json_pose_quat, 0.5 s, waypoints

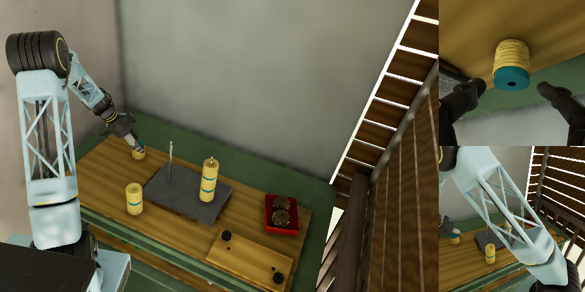R 760 57 93, 29 -44 -85, 83 56 0, 71, tips 0 -48 175, 30 124 157, 0 46 178, -30 124 157. Camera -345 -345 1062, 77 3 -64, 13 -98 12
{"arm": {"position": [0.760, 0.057, 0.093], "rotation": [0.240, 0.453, 0.849, -0.130], "gripper": 0.071, "thumb": [0.000, -0.048, 0.175], "index": [0.030, 0.124, 0.157], "middle": [0.000, 0.046, 0.178], "ring": [-0.030, 0.124, 0.157]}}

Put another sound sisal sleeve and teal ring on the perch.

{"arm": {"position": [0.761, 0.056, 0.056], "rotation": [0.241, 0.453, 0.849, -0.129], "gripper": 0.072, "thumb": [0.000, -0.049, 0.175], "ring": [-0.030, 0.124, 0.158]}}
